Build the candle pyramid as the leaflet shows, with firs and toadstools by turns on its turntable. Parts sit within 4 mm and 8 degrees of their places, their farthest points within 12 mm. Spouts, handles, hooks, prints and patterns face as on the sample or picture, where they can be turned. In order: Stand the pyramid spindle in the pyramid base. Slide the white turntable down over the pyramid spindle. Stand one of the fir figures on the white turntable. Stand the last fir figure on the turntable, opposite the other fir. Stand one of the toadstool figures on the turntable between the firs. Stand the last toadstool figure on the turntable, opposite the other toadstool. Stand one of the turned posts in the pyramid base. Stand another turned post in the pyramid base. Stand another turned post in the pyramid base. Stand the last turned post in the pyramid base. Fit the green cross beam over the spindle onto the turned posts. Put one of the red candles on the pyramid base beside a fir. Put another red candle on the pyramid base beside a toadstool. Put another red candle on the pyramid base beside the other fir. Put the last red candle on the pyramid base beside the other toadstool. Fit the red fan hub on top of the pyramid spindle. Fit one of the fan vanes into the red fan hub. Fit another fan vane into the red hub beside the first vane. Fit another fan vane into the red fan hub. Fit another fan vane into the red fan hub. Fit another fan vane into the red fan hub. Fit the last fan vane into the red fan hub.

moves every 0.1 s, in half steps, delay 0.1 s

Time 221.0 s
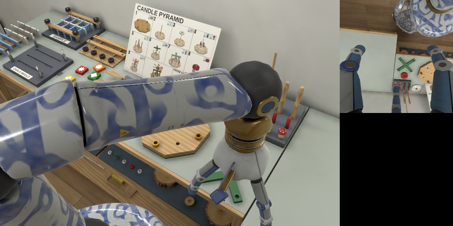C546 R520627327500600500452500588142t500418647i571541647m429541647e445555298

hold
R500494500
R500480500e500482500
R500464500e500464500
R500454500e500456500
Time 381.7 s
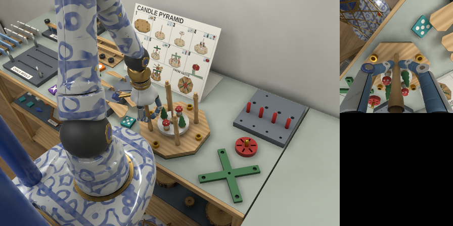C546 R465690437501600500536500593010t500487645i511506645m488507645e447554410

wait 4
R500508500501500502500
R500516500
R502520499
R500522500
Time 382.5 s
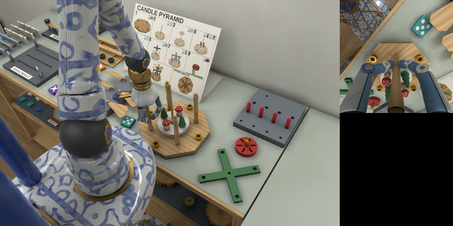C546 R465691437500600500536500593010t500487645i511506645m488507645e448554411

R499524498
R499524498
hold
R500512500500500500500
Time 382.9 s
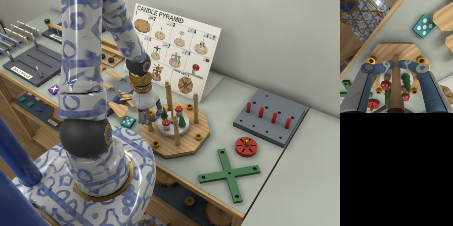C546 R465694437500600501536499593010t500487645i511506645m488507645e450556413

R500508500
R500504500
R500500500
R499496498e491498499
R499496498
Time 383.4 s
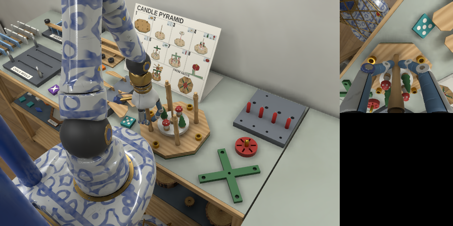C546 R465694437500600500536500593011t500487645i511506645m488507645e449556413

R500496500
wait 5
Rt500503499i496498498m504497498
Rt500501500i499500500m501500500
Rt500499500i501501500m499501500
Rt500498500i501501500m499501500
Rt500498499i502501499m498501499
Rt500497500i502501500m498501500
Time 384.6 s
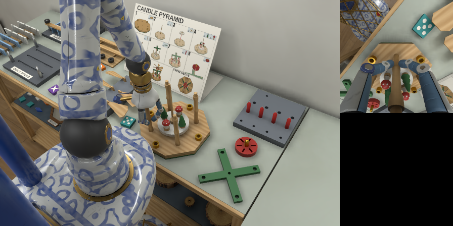C546 R465693437500600501536499593015t500485646i513507646m487508646e448555413

Rt500491500i508505500m492504500
Rt500485501i513508501m487507501
Rt500482501i517510501m483509501
Rt500481501i518510501m482510501
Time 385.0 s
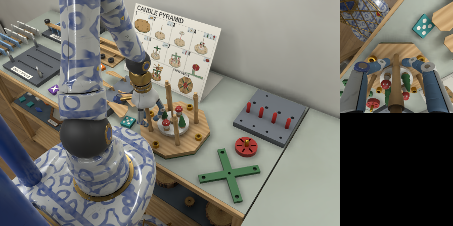C546 R465693437500600501536499593037t500473646i522513646m478513646e448555413

Rt500481500i518510500m483510500
Rt500481500i517510500m483510500
Rt500486500i513508500m487508500
hold
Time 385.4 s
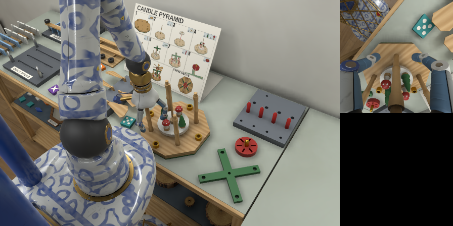C546 R465693437500600501536500593079t500452646i540523646m459523647e448555413

hold
hold
R500492500i501500500
R500480500
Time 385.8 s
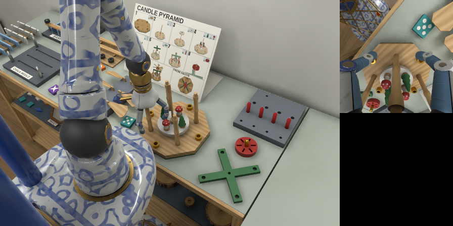C546 R465693437500600500536500593096t500444647i548528647m452528647e448555413

R500464500
R500450500
R500430500
R500410500
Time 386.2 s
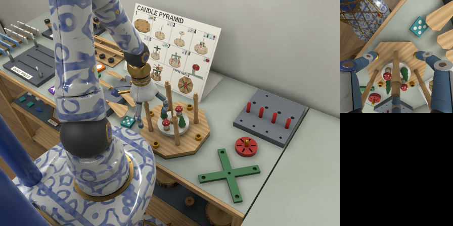C546 R465684437500600501536499593096t500444647i548528647m452528647e445551406

R502402499500502500500
R506404498500508500500
R517418488498512501500
R532438477497514499500
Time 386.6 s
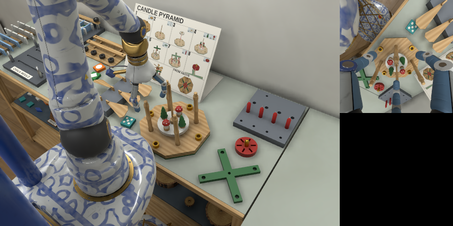C546 R466664436500600502540499592096t500444647i548528647m452528647e442543387

R550462465497516499500
R565484454498518501500
R577504446500520500500
R583520439499522498500
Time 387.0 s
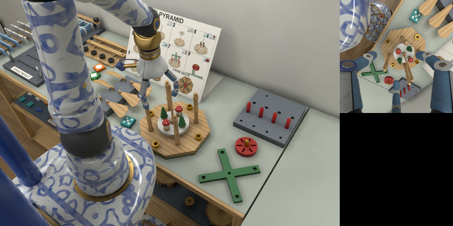C546 R478657428499600501551500586096t500444647i548528647m452528647e445541376

R586530436497522499500
R586536436497522499500
R586540436499524498500
R588540435499524498500
